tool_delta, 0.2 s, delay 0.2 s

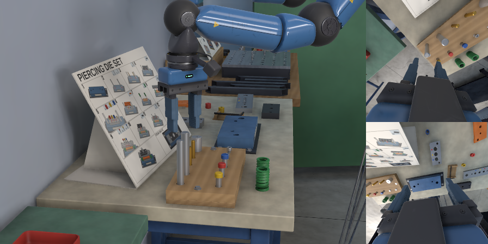R 27 218 1636, 0 100 0, 19 0 98, 94. L -1 339 1138, 1 100 0, 86 0 52, 44. Base. Camera 513, 0 28 96, 100 1 0

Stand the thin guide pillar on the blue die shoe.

R499500500 L511497518500500503500 B500500500
